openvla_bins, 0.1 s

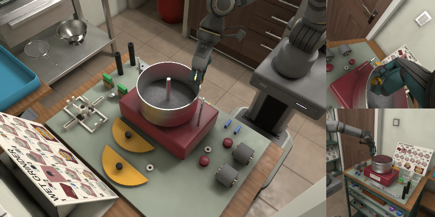R 106 -87 777, 0 58 81, -52 70 -50, 21, tips 13 17 105, 18 50 106, 4 51 106. Base. Camera 828, 0 -59 -81

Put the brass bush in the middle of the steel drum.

113 127 128 128 131 132 20 128 128 128 128 128 128 128 128 128 128 128 128
